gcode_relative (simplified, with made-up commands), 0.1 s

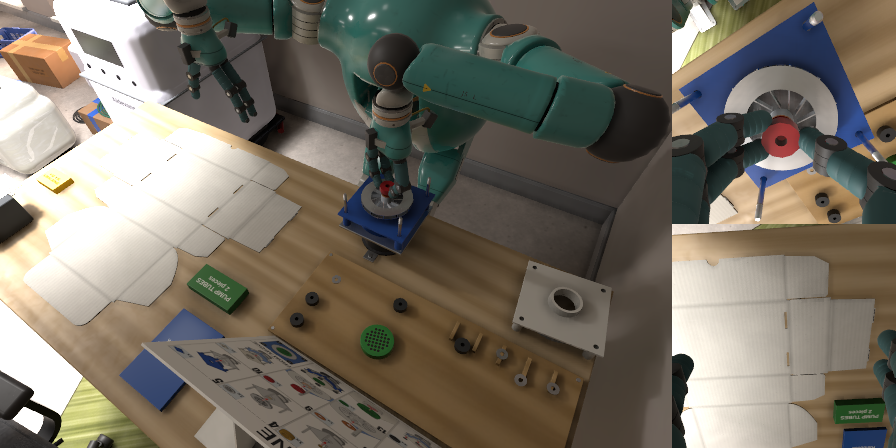R 439 -220 957, 0 0 -100, 0 100 0, 126, tips 0 -75 146, 12 74 147, -12 74 147. L 415 152 886, 0 0 -100, 54 84 0, 18, tips 0 18 145, 12 -17 147, -12 -17 146. Base. Camera 882 391 1406, -51 -40 -77, -55 83 -7

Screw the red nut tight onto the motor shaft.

T2 G91 G1 X0.6 Y-0.1 Z-0.1 A0.2 B0.1 C-12.0 S3.2
